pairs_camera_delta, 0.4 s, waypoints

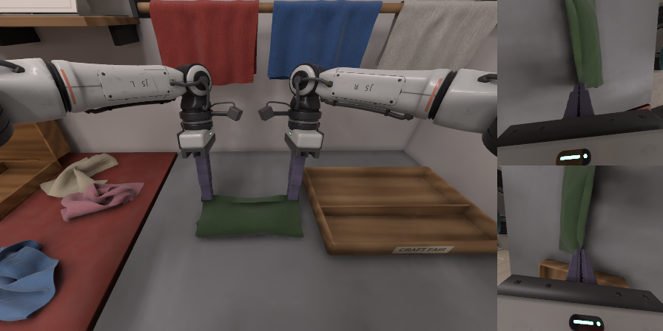R 110 70 491, -4 92 38, -1 -38 92, 2. L -103 70 492, 4 92 38, 0 38 -92, 2. Base. Camera 413, 0 -80 -60

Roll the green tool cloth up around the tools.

R: position x=+0 y=+0 z=+16 rotation rx=-1.5 ry=+0.0 rz=+0.1 grip=+1 | L: position x=+0 y=+1 z=+14 rotation rx=-1.8 ry=+0.2 rz=-0.2 grip=+1 | base forward=+0 left=+0 turn_left=+0.0
